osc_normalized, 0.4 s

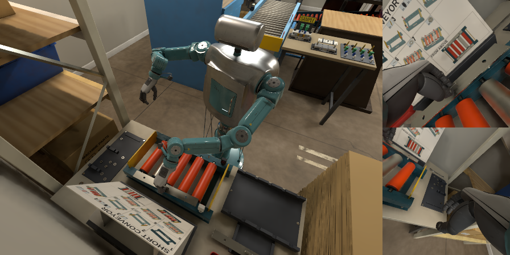R 479 -243 235, -1 0 -100, 100 -1 -1, 34, tips 15 23 124, 21 71 125, 4 72 125. L 697 182 115, 0 1 -100, -93 -36 0, 1, tips 15 -38 124, 21 -54 126, 3 -53 125. Base. Camera 831 527 941, -43 -49 -76, -76 65 1

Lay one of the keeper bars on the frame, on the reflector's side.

[0.000, 0.000, 0.000, 0.000, 0.000, 0.000, 0.29, 0.000, 0.000, 0.000, 0.000, 0.000, 0.000, 0.000, 0.000, 0.000, 0.003, -0.001, -0.066, 0.000, 0.000, 0.000, 1.00, 0.000, 0.000, 0.000, 0.000, 0.000, 0.000, 0.000, 0.000, 0.000, 0.000, 0.000, 0.000]
